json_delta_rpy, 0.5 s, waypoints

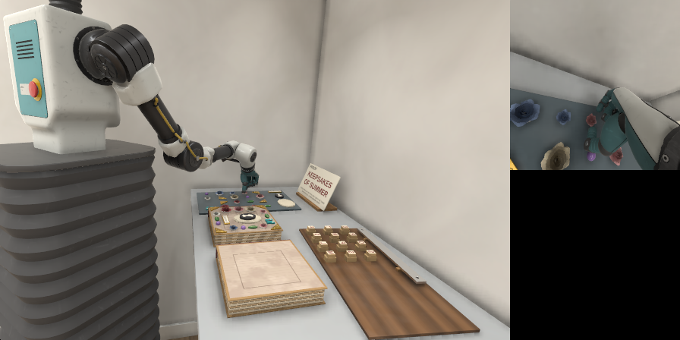R 626 -127 17, 0 0 -100, 93 37 0, 19, tips 17 23 106, 17 71 108, 6 44 75, -10 40 66, -22 39 59. Base. Camera -374 -756 398, 84 49 -23, 51 -86 5

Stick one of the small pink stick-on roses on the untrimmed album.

{"arm": {"position": {"x": 0.1, "y": -0.1, "z": -16.4}, "thumb": {"thumb_x": -0.1, "thumb_y": -0.3, "thumb_z": 0.3}, "index": {"index_x": 0.6, "index_y": 0.1, "index_z": -0.5}, "middle": {"middle_x": 0.0, "middle_y": 0.0, "middle_z": 0.1}, "ring": {"ring_x": -0.1, "ring_y": 0.0, "ring_z": -0.8}, "little": {"little_x": 0.2, "little_y": -0.1, "little_z": 0.0}}}
